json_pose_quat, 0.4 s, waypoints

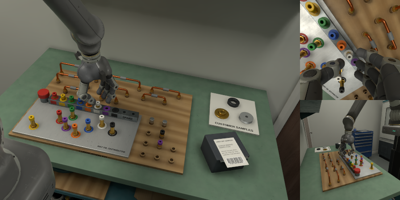R 576 1 102, 9 -6 -99, 82 -56 10, 25, tips 0 -25 176, 30 23 178, 0 23 178, -30 23 178. Base. Camera -120 -318 758, 75 13 -65, 26 -96 9
{"arm": {"position": [0.576, 0.001, 0.102], "rotation": [0.045, 0.883, 0.467, 0.026], "gripper": 0.025, "thumb": [0.000, -0.025, 0.176], "index": [0.030, 0.023, 0.178], "middle": [0.000, 0.023, 0.178], "ring": [-0.030, 0.023, 0.178]}, "base": [0.000, 0.000, 0.000]}

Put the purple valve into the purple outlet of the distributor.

{"arm": {"position": [0.531, -0.140, 0.098], "rotation": [0.034, 0.837, 0.545, 0.021], "index": [0.030, 0.022, 0.178], "middle": [0.000, 0.024, 0.178], "ring": [-0.030, 0.022, 0.178]}}
